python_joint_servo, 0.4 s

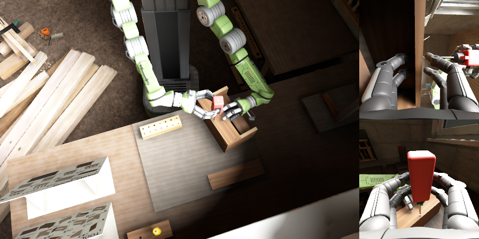R joints -20 11 48 47 95 -78 43, 585 217 1125, 14 98 -15, 99 -14 2, 35, tips 19 -23 145, 18 28 147, -18 28 146, -18 -23 144. L joints 38 15 44 7 129 -123 108, 570 264 959, 47 -88 1, -1 0 100, 22, tips 18 19 147, 18 -19 146, -18 -19 146, -18 19 147. Torso joints 748. Base. Camera 1091 74 2208, -38 -1 -92, 2 100 -2
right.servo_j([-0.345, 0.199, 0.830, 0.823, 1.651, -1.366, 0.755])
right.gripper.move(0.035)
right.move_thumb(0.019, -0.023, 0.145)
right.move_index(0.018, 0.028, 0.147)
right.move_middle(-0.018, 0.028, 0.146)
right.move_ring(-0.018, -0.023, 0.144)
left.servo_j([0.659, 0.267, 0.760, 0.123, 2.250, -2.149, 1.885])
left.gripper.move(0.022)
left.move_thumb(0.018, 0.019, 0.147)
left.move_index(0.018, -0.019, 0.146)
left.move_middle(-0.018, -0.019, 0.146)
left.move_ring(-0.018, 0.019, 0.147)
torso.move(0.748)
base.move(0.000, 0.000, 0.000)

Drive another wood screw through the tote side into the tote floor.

right.servo_j([-0.352, 0.192, 0.845, 0.826, 1.621, -1.360, 0.786])
right.gripper.move(0.020)
right.move_thumb(0.019, 0.014, 0.125)
right.move_index(0.018, -0.027, 0.112)
right.move_middle(-0.018, -0.026, 0.112)
right.move_ring(-0.018, 0.026, 0.114)
left.servo_j([0.660, 0.265, 0.762, 0.123, 2.250, -2.149, 1.887])
left.move_middle(-0.018, -0.019, 0.147)
